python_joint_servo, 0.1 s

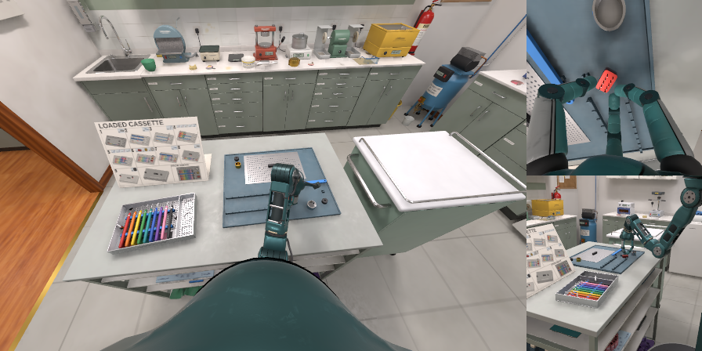R joints 8 20 112 -19 -96 -158, 500 -92 51, 0 0 -100, -79 61 0, 21, tips 0 -39 152, 8 5 152, -7 4 153. Torso joints 664. Base. Camera 106 2 693, 63 2 -78, 3 -100 0
arm.servo_j([0.132, 0.355, 1.960, -0.334, -1.682, -2.762])
arm.gripper.move(0.021)
arm.move_thumb(0.000, -0.039, 0.152)
arm.move_index(0.008, 0.005, 0.152)
arm.move_middle(-0.007, 0.004, 0.153)
torso.move(0.664)
base.move(0.000, 0.000, 0.000)

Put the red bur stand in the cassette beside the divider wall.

arm.servo_j([0.133, 0.329, 1.939, -0.332, -1.636, -2.747])
arm.gripper.move(0.020)
arm.move_thumb(0.000, -0.038, 0.152)
arm.move_index(0.008, 0.004, 0.152)
arm.move_middle(-0.007, 0.005, 0.152)
